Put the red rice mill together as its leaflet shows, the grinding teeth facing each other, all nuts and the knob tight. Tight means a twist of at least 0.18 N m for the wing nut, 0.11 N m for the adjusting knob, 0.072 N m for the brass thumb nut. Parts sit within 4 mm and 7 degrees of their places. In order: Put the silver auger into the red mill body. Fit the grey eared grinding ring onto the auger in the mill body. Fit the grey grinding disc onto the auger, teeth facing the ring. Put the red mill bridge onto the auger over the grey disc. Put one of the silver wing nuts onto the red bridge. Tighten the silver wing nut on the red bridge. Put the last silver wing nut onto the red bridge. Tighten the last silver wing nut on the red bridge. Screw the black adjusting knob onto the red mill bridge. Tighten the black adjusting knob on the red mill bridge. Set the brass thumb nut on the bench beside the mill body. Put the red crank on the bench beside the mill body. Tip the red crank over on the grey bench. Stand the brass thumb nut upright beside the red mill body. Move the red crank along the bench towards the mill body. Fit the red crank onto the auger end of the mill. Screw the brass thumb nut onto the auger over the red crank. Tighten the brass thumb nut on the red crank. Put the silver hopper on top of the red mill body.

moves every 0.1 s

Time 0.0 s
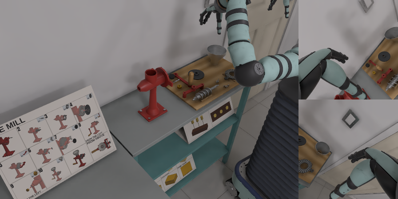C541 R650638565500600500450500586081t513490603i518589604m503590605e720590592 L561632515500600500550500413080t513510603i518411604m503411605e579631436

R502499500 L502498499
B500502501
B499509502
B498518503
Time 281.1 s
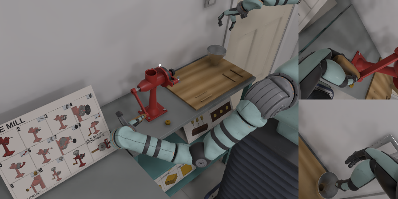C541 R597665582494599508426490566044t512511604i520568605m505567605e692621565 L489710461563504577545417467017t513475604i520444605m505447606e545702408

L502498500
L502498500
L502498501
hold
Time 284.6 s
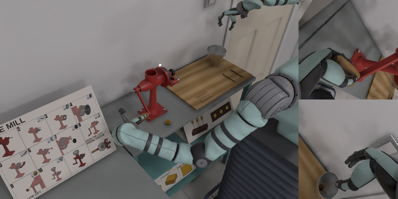C541 R597665582494599508426490566044t512511604i520568605m505567605e692621565 L492710464565506576545416468017t512475604i520444605m505446606e546703408

L504498502
L503498501
hold
hold
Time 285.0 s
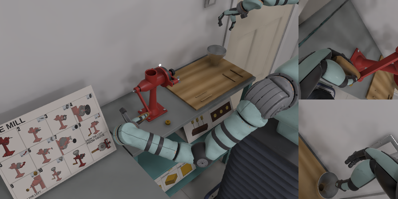C541 R597665582494599508426490566044t512511604i520568605m505567605e692620565 L493710464565506576545416468017t512475604i520444605m505446606e547703409

L499501502504501503500
L497505505508501506500t502481493m500512494
L495507508510500508500
L494507510512499510500
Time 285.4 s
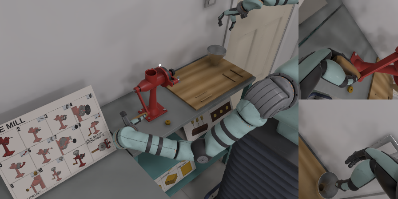C541 R597665582494599508426490566044t512511604i520568605m505567605e692620565 L491713466565504576550424460017t513475604i520444605m506447605e547704414

L493508511513499511500e502501525
L493507511512500511500e499498524
L493506512512500511500
L493505512512499510500
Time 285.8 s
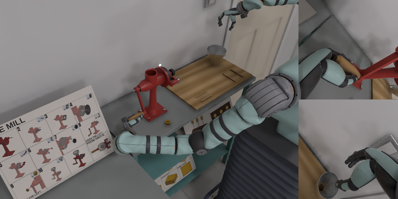C541 R597665582494599508426490566044t512511604i520568605m505567605e692621565 L486717472565499576562444445017t513475604i520444605m506447605e547703423

L493503511511499509500
L494502509510500509500
L495501507508500507500
L496500506506499505500
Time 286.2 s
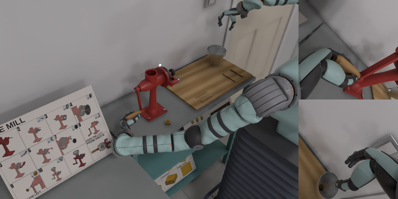C541 R597665582494599508426490566044t512511604i520568605m505567605e692621565 L483719476566495575568460438017t513475604i520445605m506447605e543700427

L499499503503499503500
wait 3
Lt500490498i499505499m499506498
Lt499500500i500501500m500501500
Lt500501500i500499500m500499500
Lt500501500i500498500m501498500
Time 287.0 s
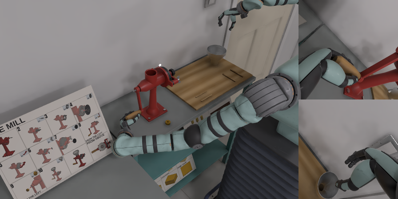C541 R597665582494599508426490566044t512511604i520568605m505567605e692621565 L483719476565495576569462438020t513477604i520444605m506446606e543700427

Lt500501500i500497500m500498500
Lt500502500i500497500m500497500
Lt500509500i500492500m500490499
Lt500514500i500486500m500484499
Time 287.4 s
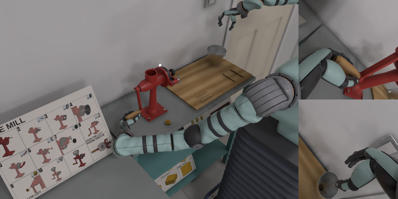C541 R597665582494599508426490566044t512511604i520568605m505567605e692621565 L483719476565495576569462438031t513482604i520438605m506439605e543700427

Lt500514500i500486500m500485499
Li500492500m500491500
hold
hold
hold
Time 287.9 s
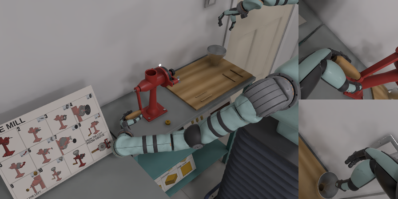C541 R597665582494599508426490566044t512511604i520568605m505567605e692621565 L483719476565495576569462438054t512494604i520427605m506427605e543700427

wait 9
L499496500
L497491501
L495486503
L493482503
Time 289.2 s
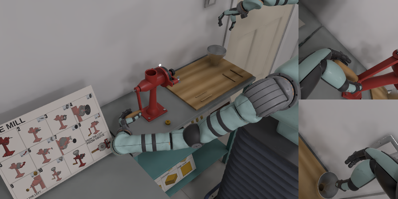C541 R597665582494599508426490566044t512511604i520568605m505567605e692621565 L482716477565495576569462438054t512494604i520427605m506427605e542699428

L492480502
L493479502
L495478501499500502500e495495505
L497478498497500504500
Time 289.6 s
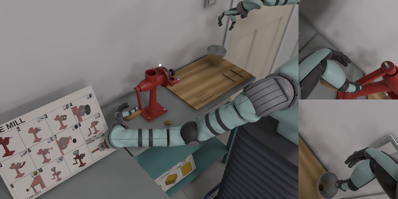C541 R597665582494599508426490566044t512511604i520568605m505567605e692621565 L478708478565496576569462439054t513494604i520427605m506427605e539697429

L502483494494500507500
L508488490491500511500
L511491488490500513500
L512493487489500513500
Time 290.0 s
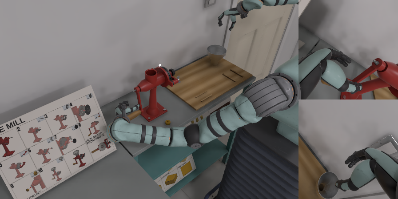C541 R597665582494599508426490566044t512511604i520568605m505567605e692621565 L480703475564516575575465444054t513494604i520427605m506427605e543700427

L513495488489500513500e512509496
L515497490489500513500e513509499
L516498492488499513500
L517499495488500512500
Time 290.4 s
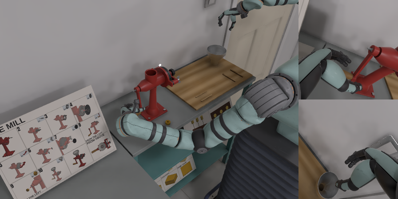C541 R597665582494599508426490566044t512511604i520568605m505567605e692621565 L486703470557542571582472451054t513494604i520427605m506427605e549705425

L518501496488500512500
L519503498487500512500
L521504500487500512500e518510494
L523506502487500512500e519510488
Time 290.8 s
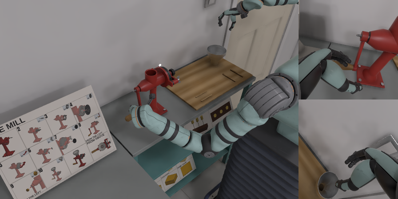C541 R597665582494599508426490566044t512511604i520568605m505567605e692621565 L494705469546565561588479457054t513494604i520427605m506427605e557709423

L524507504487500511500e519509486
L524508506487500511500e519508487
L525510508487500511500e517507485
L525511510487500511500e514505481
